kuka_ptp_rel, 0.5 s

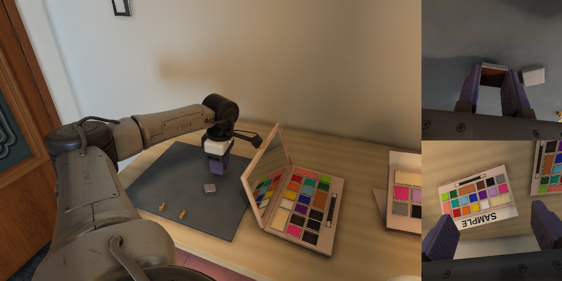R joints 111 22 -92 91 -70 96 -110, 515 -51 1088, 0 0 -100, 0 100 0, 94. L joints 73 59 -80 88 -99 86 -59, 550 411 827, 0 1 -100, -100 -3 0, 29. Torso joints 471. Base. Camera 11 182 1290, 76 36 -54, 41 -91 -3

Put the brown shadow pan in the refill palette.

R: PTP_REL {A1 0.17, A2 -0.06, A3 0.10, A4 -0.20, A5 0.15, A6 0.20, A7 -0.09}
L: PTP_REL {A1 9.97, A2 1.58, A3 0.80, A4 0.49, A5 4.81, A6 9.31, A7 -2.15}
L: GRIP(0.4)
SET_torso({t1 -2.2})
